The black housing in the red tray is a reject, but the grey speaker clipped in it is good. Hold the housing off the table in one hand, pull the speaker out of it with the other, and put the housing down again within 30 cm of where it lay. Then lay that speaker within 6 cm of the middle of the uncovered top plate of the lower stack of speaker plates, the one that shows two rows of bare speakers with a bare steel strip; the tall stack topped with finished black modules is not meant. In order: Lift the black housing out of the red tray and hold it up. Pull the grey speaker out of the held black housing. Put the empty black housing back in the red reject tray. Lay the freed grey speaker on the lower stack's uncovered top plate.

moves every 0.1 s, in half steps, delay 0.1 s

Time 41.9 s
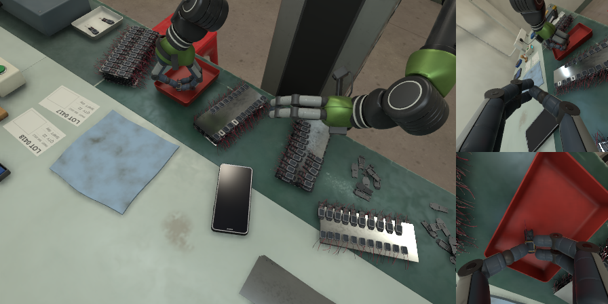C557 R482654398505600501600495507007t500486628i512510630m488511630e513538460 L534618352406526521532583546000t500504645i512494646m488494646e612538395

R500488500 Lt500499500i500501500m500501500
R500476500 Lt500504500i500497500m500497500
R500464500 Lt500510501i500493500m500493500
R501458497499502498500 Lt500511501i500492500m500492500
R505460491496508497500
R508466485495516494500
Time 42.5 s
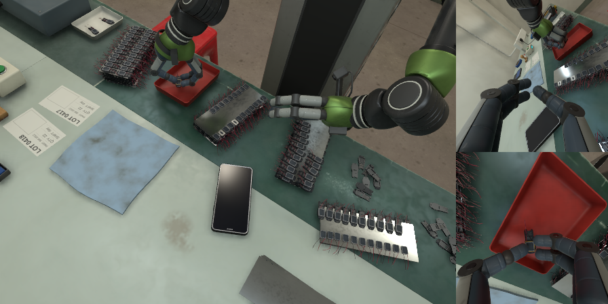C557 R482649398506600501600494507007t500486628i512510630m488511630e514536463 L534618352406526521532583546009t500513646i512488646m488488646e612538395

R510476475492524493500
R512486470489532490500
R514492465488536488500
R516494464487538486500
R515494462487538486500
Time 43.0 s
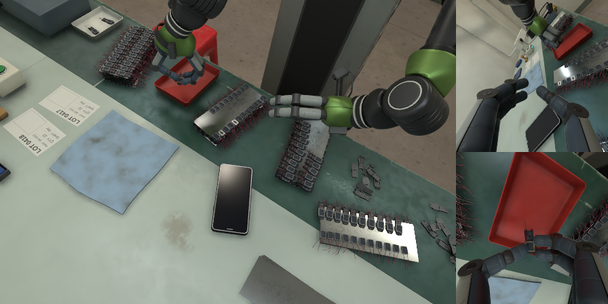C557 R484645393511599493599488489007t500486628i512510630m488511630e513537462 L534618352406526521532583546013t500516646i512486646m488486646e612538395

R516492464488538488500i500499500
R516492464488538488500
R516492464490538487500t500503499
R515492462490540487500
R515490462490540487500t500501500i500498499m500498499
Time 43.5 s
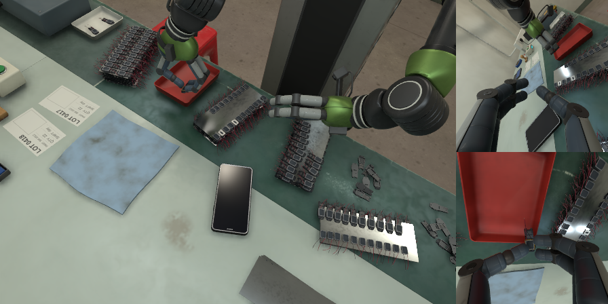C557 R487643386516597481591478465004t500488627i512510630m488510630e512538460 L534618352406526521532583546013t500516646i512486646m488486646e612538395

R516490464491540486500t500501500
R516490464491540486500t500502502i500496501m500496501
R516488464493540486500
R516488464493540486500t500503502i500496501m500496501
R517486465493540486500t500504501
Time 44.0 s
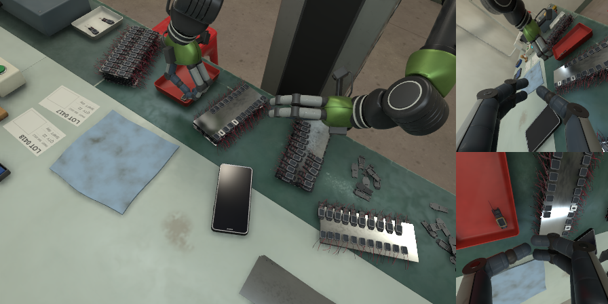C557 R490641378517594470576468443000t500491629i512506631m488506630e510540457 L534618352406526521532583546013t500516646i512486646m488486646e612538395

R513490472496532486500t500501499i500499499m500499499
Rt500503498i500497499m500497499
Rt500503498m500497499
R501498497499504498500i500497499
Rt500501500i500499500m500499500
